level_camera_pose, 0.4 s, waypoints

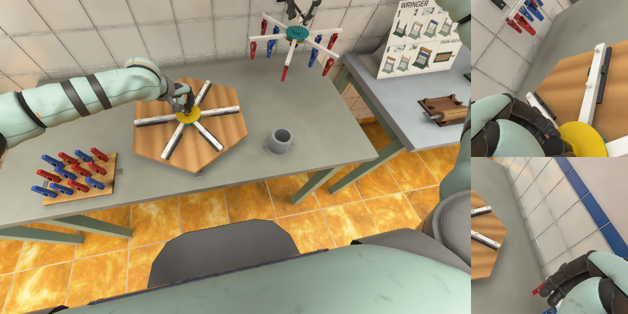R 157 235 511, 0 100 0, -71 0 70, 26, tips 13 20 105, 18 59 105, 3 59 105. L -150 466 432, 0 100 0, -42 0 -91, 20, tips 20 -25 104, 18 -57 105, 3 -58 104. Base. Camera 587, 1 88 48, 100 -2 0
R539559378500600500429500570026t500500500i500500500m500500500 L462616358500600500458500409020t500500500i500500500m500500500 B500500500

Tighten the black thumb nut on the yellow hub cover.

L462616358500600500459500409023t500502500i500498500m500498500
